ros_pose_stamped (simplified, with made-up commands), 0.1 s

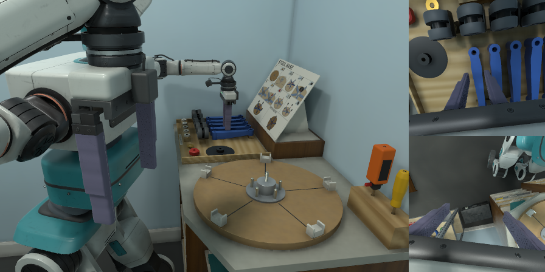R 300 -330 1122, 0 0 -100, 0 100 0, 128. L 301 619 855, 0 0 -100, -34 94 0, 36. Base. Camera 481 -667 1350, -20 90 -39, 98 22 0
right_pose: {position: {x: 0.2999, y: -0.3304, z: 1.1224}, orientation: {x: 0.000, y: -1.000, z: 0.000, w: 0.000}}
right_gripper: {position: 0.1280}
left_pose: {position: {x: 0.3007, y: 0.6192, z: 0.8552}, orientation: {x: -0.174, y: 0.985, z: 0.000, w: 0.001}}
left_gripper: {position: 0.0359}
base: {forward: 0.0000, left: 0.0000, turn_left: 0.000}

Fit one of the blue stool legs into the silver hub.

left_pose: {position: {x: 0.3002, y: 0.6203, z: 0.8402}, orientation: {x: -0.177, y: 0.984, z: -0.001, w: 0.000}}
base: {forward: -0.0003, left: -0.0001, turn_left: 0.000}
